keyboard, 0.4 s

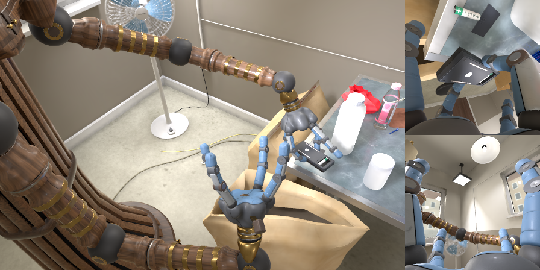R 32 523 482, -4 -79 61, 60 47 65, 195, tips 0 -110 179, 110 0 179, 0 110 179, -109 1 179. L 307 864 758, 32 83 -45, 80 2 60, 55, tips 0 38 178, 116 0 177, 0 -37 179, -127 0 172. Camera 933, -8 69 72, 99 11 0

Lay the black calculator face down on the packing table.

L> d8 f38 s10 x15
